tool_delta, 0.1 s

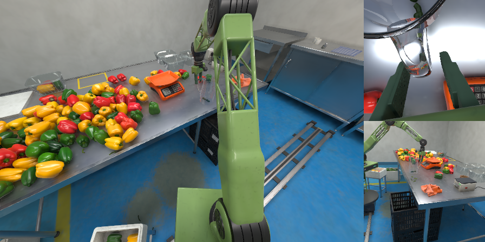R 134 510 901, 9 99 -8, -67 0 -74, 45. Base. Camera 1449, 0 73 68, 100 0 0

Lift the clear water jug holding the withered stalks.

R507501526500500499496 B500500500
